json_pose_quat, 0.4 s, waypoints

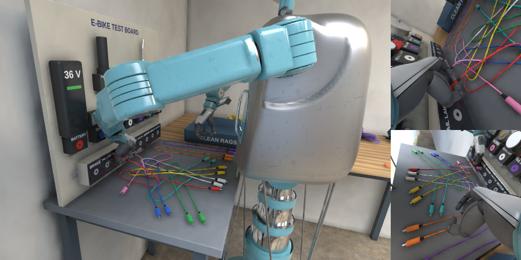R 302 -197 87, -30 7 -95, 67 73 -16, 12, tips 17 28 106, 18 66 108, 6 43 74. L 543 102 64, 25 0 -97, 0 100 0, 0, tips 19 -36 105, 19 -57 107, 6 -45 63. Base. Camera 92 738 429, 26 -92 -30, -96 -29 4
{"right": {"position": [0.302, -0.197, 0.087], "rotation": [0.156, -0.368, -0.916, 0.023], "gripper": 0.012, "thumb": [0.017, 0.028, 0.106], "index": [0.018, 0.066, 0.108], "middle": [0.006, 0.043, 0.074]}, "left": {"position": [0.543, 0.102, 0.064], "rotation": [0.128, 0.000, 0.992, 0.001], "gripper": 0.000, "thumb": [0.019, -0.036, 0.105], "index": [0.019, -0.057, 0.107], "middle": [0.006, -0.045, 0.063]}, "base": [0.000, 0.000, 0.000]}

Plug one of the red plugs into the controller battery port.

{"right": {"position": [0.303, -0.197, 0.086], "gripper": 0.013, "thumb": [0.017, 0.027, 0.107], "index": [0.017, 0.066, 0.108], "middle": [0.006, 0.044, 0.075]}, "left": {"position": [0.558, 0.106, 0.066], "rotation": [0.127, -0.005, 0.992, 0.001], "thumb": [0.021, -0.055, 0.095], "index": [0.023, -0.037, 0.091]}, "base": [0.001, 0.000, 0.000]}
